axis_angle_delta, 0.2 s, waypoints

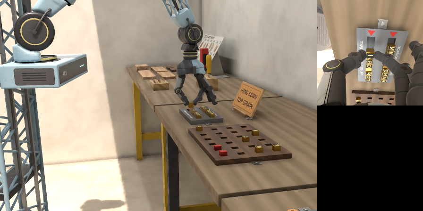R 605 237 48, 0 -1 -100, 96 28 0, 15, tips 0 -20 176, 30 95 176, 0 18 178, -30 95 176. Camera 630 -1322 402, -10 97 -23, 99 10 -3

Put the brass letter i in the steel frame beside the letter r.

position: 0.1 -0.3 -1.0; rotation: 0.99 0.14 -0.03 0.2; gripper: 0.1; thumb: 0.0 0.6 -0.3; index: 0.0 0.0 0.0; middle: 0.0 -1.0 -0.3; ring: 0.0 0.0 0.0
